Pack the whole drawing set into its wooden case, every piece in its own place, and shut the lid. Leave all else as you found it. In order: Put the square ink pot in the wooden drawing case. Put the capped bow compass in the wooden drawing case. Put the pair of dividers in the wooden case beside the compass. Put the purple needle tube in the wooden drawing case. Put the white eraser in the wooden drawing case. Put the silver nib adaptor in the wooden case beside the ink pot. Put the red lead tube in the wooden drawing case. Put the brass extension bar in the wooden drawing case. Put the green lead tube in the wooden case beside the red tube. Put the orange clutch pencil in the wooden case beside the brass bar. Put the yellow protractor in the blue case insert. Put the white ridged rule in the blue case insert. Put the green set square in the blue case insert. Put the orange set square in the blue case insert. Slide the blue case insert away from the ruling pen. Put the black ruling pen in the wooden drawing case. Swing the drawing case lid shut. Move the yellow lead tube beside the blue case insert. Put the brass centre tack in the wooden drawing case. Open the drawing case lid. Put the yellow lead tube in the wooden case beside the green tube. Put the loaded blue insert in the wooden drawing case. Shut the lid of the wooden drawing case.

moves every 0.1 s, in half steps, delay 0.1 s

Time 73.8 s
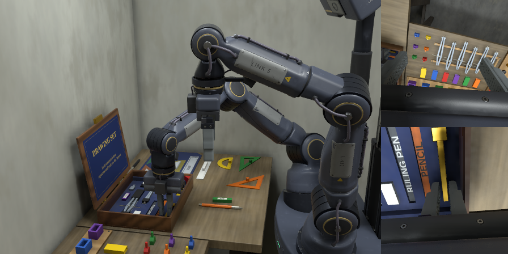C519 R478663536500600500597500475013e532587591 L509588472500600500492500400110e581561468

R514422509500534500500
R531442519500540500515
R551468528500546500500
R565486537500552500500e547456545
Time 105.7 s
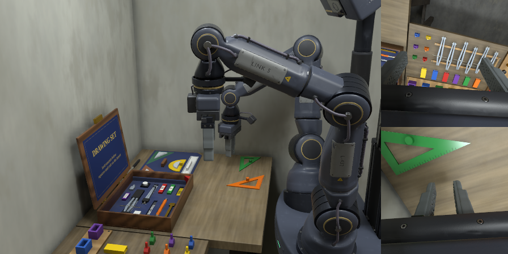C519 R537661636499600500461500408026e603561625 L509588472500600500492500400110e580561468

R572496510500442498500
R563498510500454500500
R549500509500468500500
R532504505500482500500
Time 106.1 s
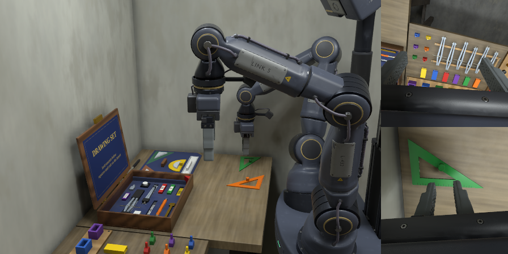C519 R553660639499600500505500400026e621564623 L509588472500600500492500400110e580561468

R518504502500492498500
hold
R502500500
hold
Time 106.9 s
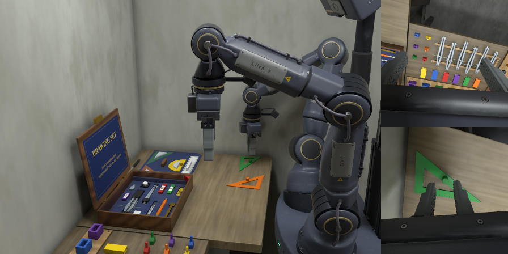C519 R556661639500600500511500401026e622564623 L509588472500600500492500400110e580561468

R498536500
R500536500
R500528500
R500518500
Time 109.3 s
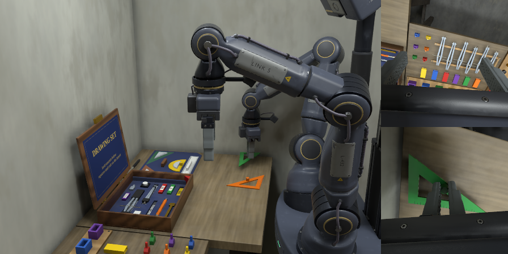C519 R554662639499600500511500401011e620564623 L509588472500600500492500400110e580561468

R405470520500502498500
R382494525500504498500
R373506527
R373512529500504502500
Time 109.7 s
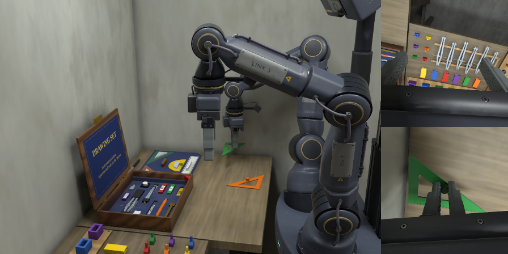C519 R534656643501600500509500400011e596561625 L509588472500600500492500400110e580561468

R373512529
R377512528502504502500
R384512525502504502500
R386512524500504502500
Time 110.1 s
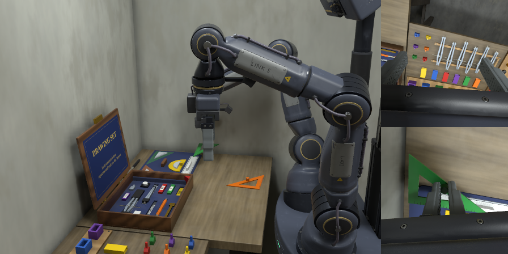C519 R507659649501600500506500400011e570566625 L509588472500600500492500400110e581561468

R394510524500504502500
R401510523
R409510521502502502500
R418510519502502502500
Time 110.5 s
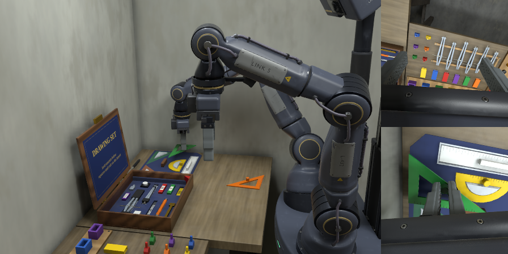C519 R488661653501600500504500400011e555574626 L509588472500600500492500400110e581561468

R422510518
R438512513
R455514510
R474514505500502502500
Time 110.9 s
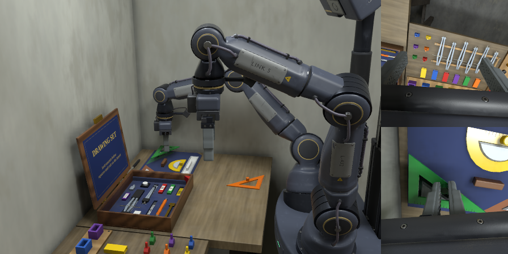C519 R471664657500600500503500400011e540587627 L509588472500600500492500400110e581561468

R489514504
hold
hold
hold
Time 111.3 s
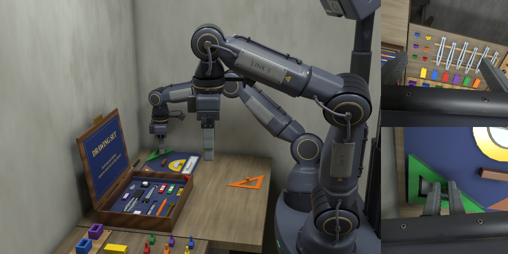C519 R468667658499600500502500400011e539589628 L509588472500600500492500400110e581561468

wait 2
R500502498
R500504498500498500500
R502508498
R502510500
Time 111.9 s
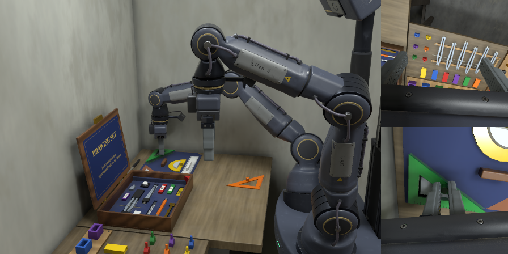C519 R468668657499600500503500400011e539589628 L509588472500600500492500400110e581561468

R502510500
R502506498
R502502498
hold
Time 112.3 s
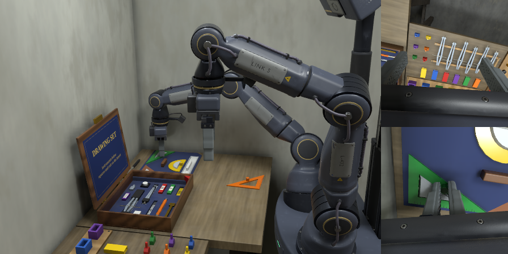C519 R468669657499600500503500400011e538590628 L509588472500600500492500400110e581561468

hold
R502500500500500500510
R502500500500500500506
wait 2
R502494498
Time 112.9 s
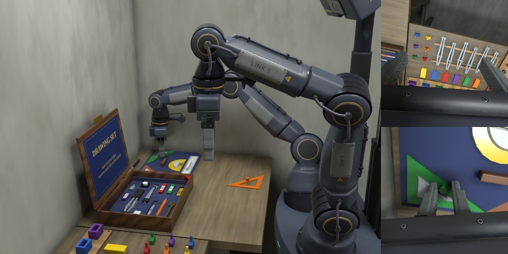C519 R468669657500600500503500400021e538590628 L509588472500600500492500400110e581561468

R505480497
R517470487e512478484
R537468473500498498500e529458480
R556476461e543446481
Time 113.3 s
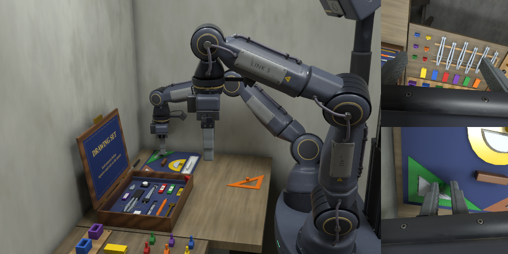C519 R472665655500600500504500400017e541585625 L509588472500600500492500400110e581561468

R566484453500496498500
R572490451501496496509
R578492446501496496500
R583494441499494496500
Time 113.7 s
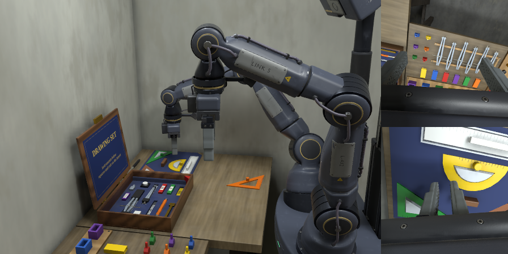C519 R486662645502600501506501400017e553573622 L509588472500600500492500400110e581561468

R588494438499494494500
R590494436499494494500
R595494431499492494500
R602494427500490492500
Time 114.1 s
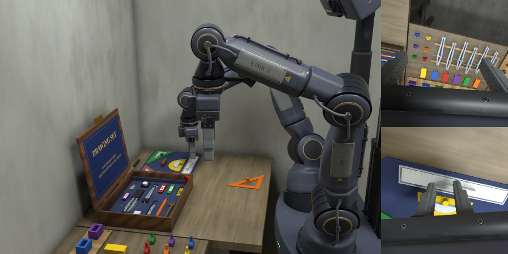C519 R504662631505600501511500401026e569565620 L509588472500600500492500400110e581561468

R604494427502492492500
R605494425502492492500
R605494425499492494500
R605494425499492494500
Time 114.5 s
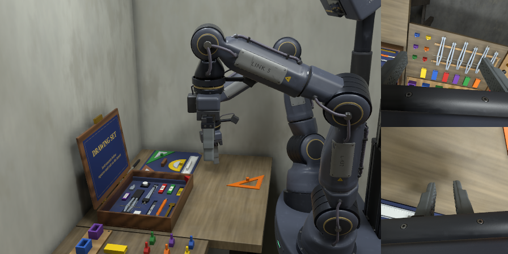C519 R525661616510599502517500402026e586561621 L509588472500600500492500400110e581561468

R600496428501494494500
R590496436501496494500
R573496449499496496500
R553500463
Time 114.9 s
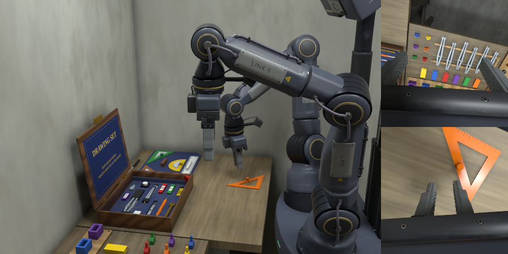C519 R544660603513599503521501402026e599561624 L509588472500600500492500400110e580561468

R534504475
R520504486500500498500
hold
hold
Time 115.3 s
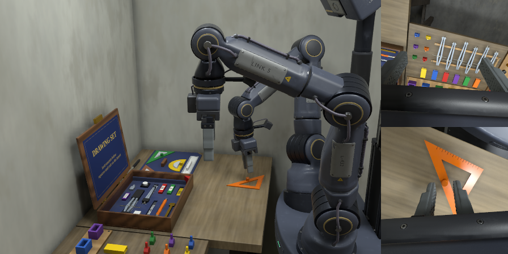C519 R548661599513599504522501402026e601561625 L509588472500600500492500400110e580561468

hold
R500514500
R500528500
R500536502
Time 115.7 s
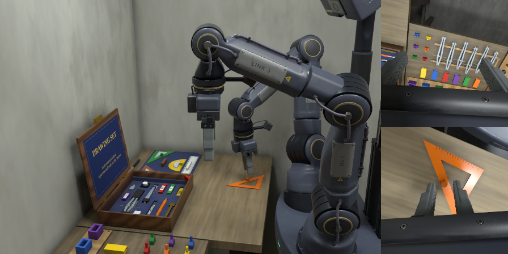C519 R548663599514599503522500402026e600561625 L509588472500600500492500400110e580561468

R500534502498500500500
R500528500
R500516500
R502506500
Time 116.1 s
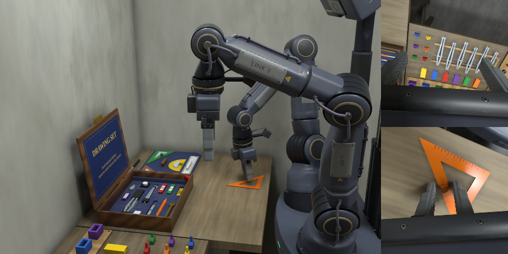C519 R548670599514599503522499402026e593560622 L509588472500600500492500400110e580561468

R502502500
hold
R502500500500500500481
R502498500
hold
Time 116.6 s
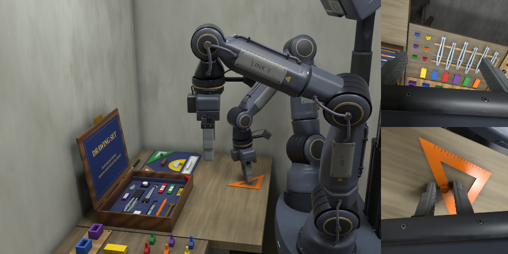C519 R548670599514599503522499402025e593560622 L509588472500600500492500400110e580561468

hold
hold
hold
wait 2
R502486500
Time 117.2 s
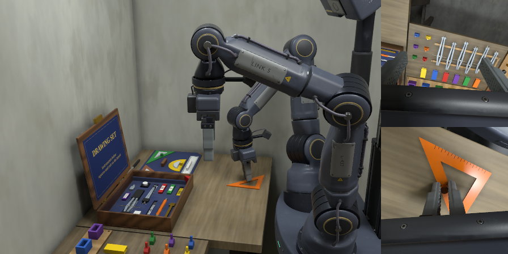C519 R548670599514599503522499402011e593560622 L509588472500600500492500400110e580561468

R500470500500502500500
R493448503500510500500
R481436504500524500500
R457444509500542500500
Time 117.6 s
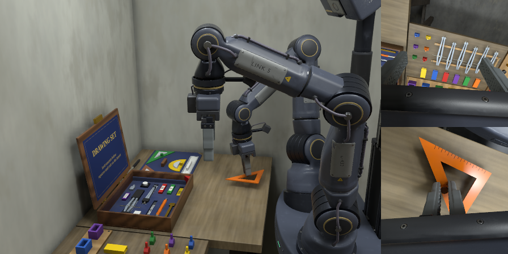C519 R546661600514599501514499401011e599561625 L509588472500600500492500400110e580561468

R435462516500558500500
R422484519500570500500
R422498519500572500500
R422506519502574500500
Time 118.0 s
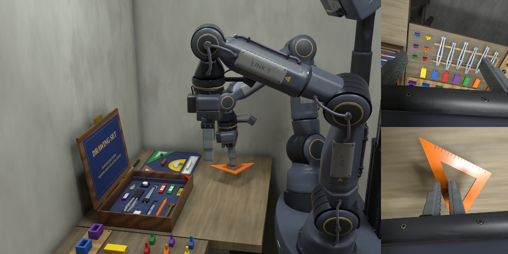C519 R531656603514599495468499405011e590560621 L509588472500600500492500400110e580561468

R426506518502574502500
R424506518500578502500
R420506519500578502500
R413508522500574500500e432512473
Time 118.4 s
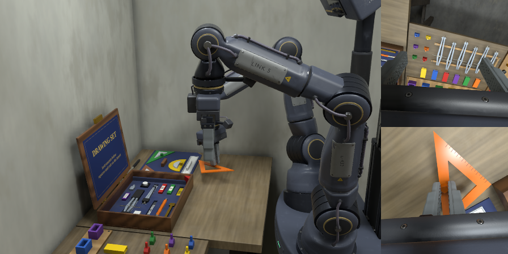C519 R517657606510599489428500431011e581561619 L509588472500600500492500400110e581561468

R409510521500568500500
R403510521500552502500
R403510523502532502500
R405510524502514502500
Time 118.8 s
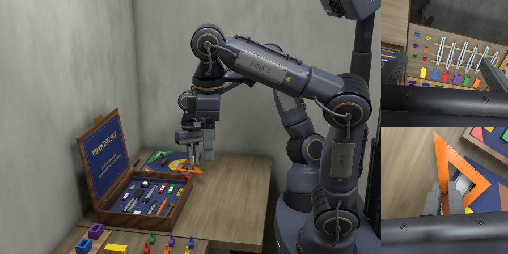C519 R495660612505599486405500469011e562566612 L509588472500600500492500400110e581561468

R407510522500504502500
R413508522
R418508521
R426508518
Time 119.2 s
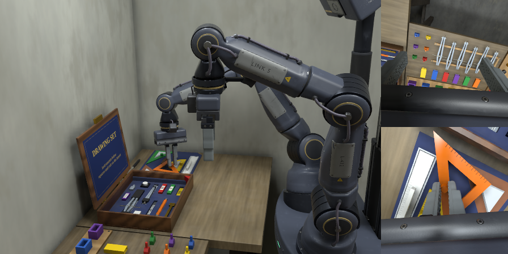C519 R476662616504599486404500470011e546576611 L509588472500600500492500400110e581561468

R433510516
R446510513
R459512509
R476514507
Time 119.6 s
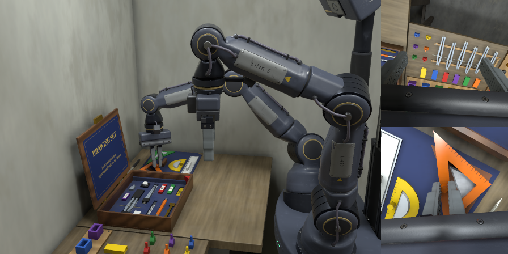C519 R465664619504599486405500470011e538583611 L509588472500600500492500400110e581561468

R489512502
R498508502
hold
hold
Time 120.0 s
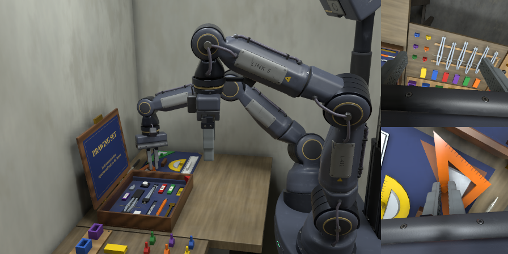C519 R463666619504599486405499470011e535587612 L509588472500600500492500400110e581561468

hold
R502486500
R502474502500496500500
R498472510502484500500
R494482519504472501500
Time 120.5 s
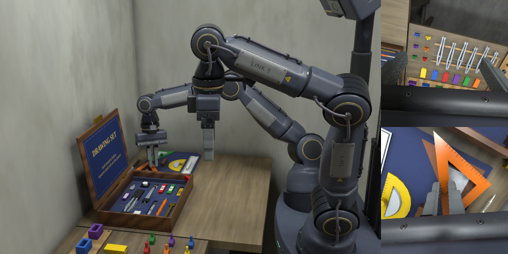C519 R462663620504599487406499466011e535587612 L509588472500600500492500400110e581561468

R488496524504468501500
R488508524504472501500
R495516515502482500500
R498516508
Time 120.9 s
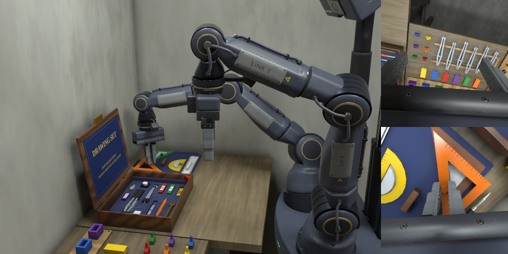C519 R460663624506599490414500449011e532590613 L509588472500600500492500400110e581561468

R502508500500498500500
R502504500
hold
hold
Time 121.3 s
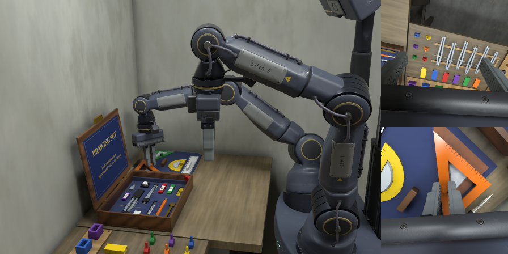C519 R460665625506599490415500448011e532591614 L509588472500600500492500400110e581561468

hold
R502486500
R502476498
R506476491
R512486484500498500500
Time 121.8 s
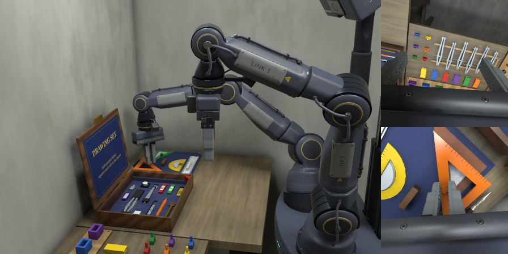C519 R460662624506599490415500448011e532590613 L509588472500600500492500400110e581561468

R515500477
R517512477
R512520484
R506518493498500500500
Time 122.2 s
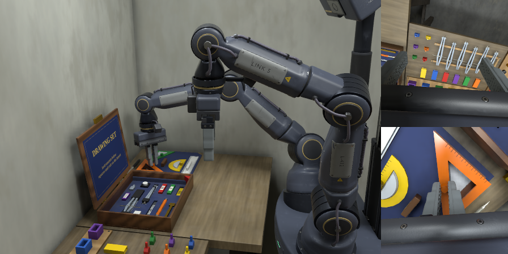C519 R463664620506599490415500447011e534587612 L509588472500600500492500400110e581561468

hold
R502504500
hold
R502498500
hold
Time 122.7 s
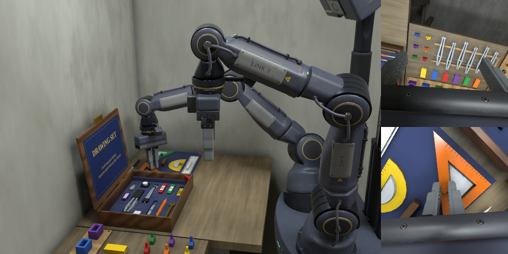C519 R463666620507599489415500447011e534588612 L509588472500600500492500400110e581561468

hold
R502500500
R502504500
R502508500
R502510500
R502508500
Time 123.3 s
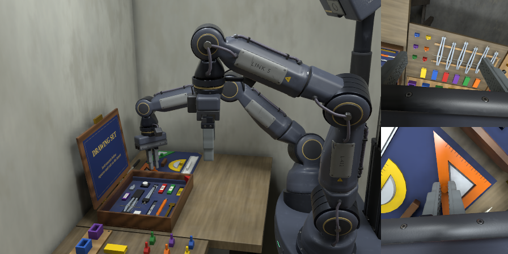C519 R463667620507599489415500447011e534588612 L509588472500600500492500400110e581561468

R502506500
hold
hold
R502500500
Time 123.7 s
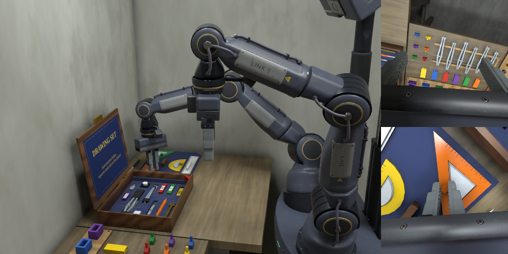C519 R463668620506599490415500447011e534588612 L509588472500600500492500400110e581561468

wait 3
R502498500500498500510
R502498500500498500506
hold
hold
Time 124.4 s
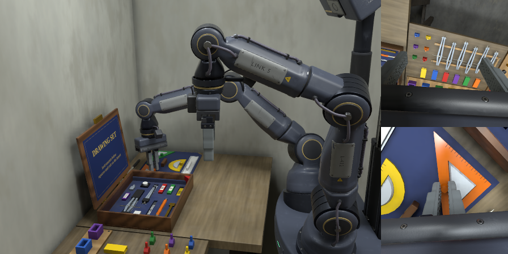C519 R463668620507599490416500446014e533588612 L509588472500600500492500400110e581561468

hold
hold
R502492498
R503482497
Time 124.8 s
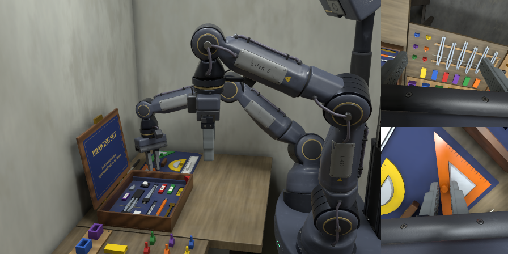C519 R463668620507599490416500446017e533588612 L509588472500600500492500400110e581561468

R515468487502500502500
R533458472
R551452456503502503500
R562454444505500503500
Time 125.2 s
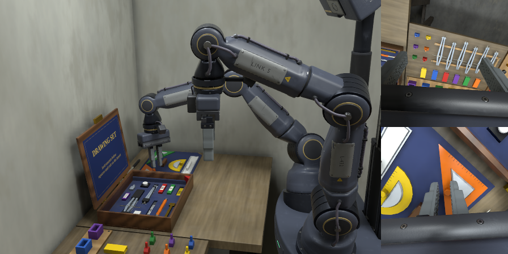C519 R469660615505599491415500447017e540580610 L509588472500600500492500400110e581561468

R570456436507500504500
R574456433507500504500
R577456431507500504500
R574458433507500504500
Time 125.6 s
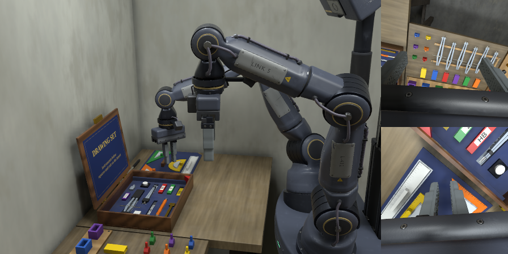C519 R484651601502600496415500447017e557567605 L509588472500600500492500400110e581561468

R564464441505500503500
R554470453504500501500
R540478466502500500500
R528484477502500500500
